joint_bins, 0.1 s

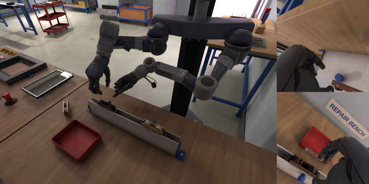R joints 65 99 -61 91 77 -89 36, 524 -340 183, 0 0 -100, 98 -19 0, 40, tips 16 20 124, 24 74 125, 6 75 124, -10 40 65, -21 39 59. L joints -30 78 -83 75 14 -66 -55, 444 -324 88, 97 -24 3, 15 69 71, 25, tips 15 -18 124, 16 -74 125, 6 -43 74, -9 -40 66, -21 -38 59. Torso joints 416. Base. Camera 934 -25 575, -71 -27 -65, -33 94 -2

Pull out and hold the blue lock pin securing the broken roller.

124 126 125 126 125 130 130 123 128 128 128 128 129 128 128 128 128 128 128 128 128 128 128 128 128 128 125 128 131 127 76 128 128 128 128 128 128 128 128 128 128 128 128 128 128 128 128 128 128 128
